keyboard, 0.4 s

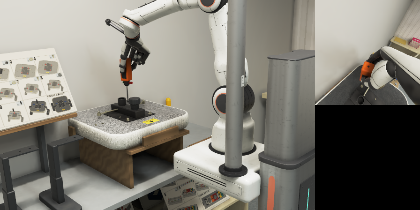R -159 301 1733, -36 92 19, 46 0 89, 35, tips 21 37 176, 33 94 178, 9 95 177, -14 61 79, -31 60 72. Base. Camera 748, -1 27 96, 100 3 0

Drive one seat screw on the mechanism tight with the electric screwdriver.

> a2 f9 s1 x15
